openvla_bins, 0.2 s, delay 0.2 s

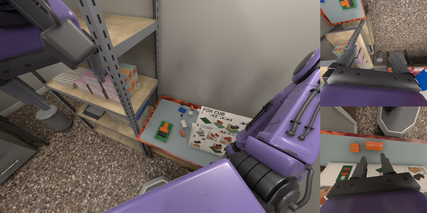R 389 310 609, -4 78 63, -99 -11 7, 41. L -168 -38 205, -22 45 87, -69 56 -46, 94. Base. Camera 756, 0 -63 -78

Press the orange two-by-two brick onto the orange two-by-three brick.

136 140 135 126 131 132 110 128 128 128 128 128 128 255 128 128 128
